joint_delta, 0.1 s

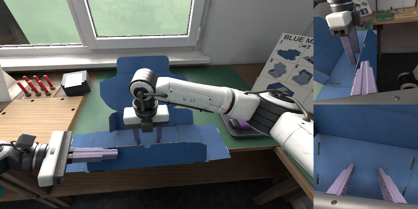R joints 74 12 -79 92 -106 98 -104, 431 1 775, 1 0 -100, 2 -100 0, 60. L joints 77 77 -107 123 -27 27 -94, 366 111 825, 17 -90 -41, -98 -19 0, 0. Torso joints 255. Base. Head -5 43. Camera 151 -7 1229, 72 -6 -69, -8 -100 0

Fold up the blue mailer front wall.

R490503492499493488492500 L483483514472522501476500 B500500500
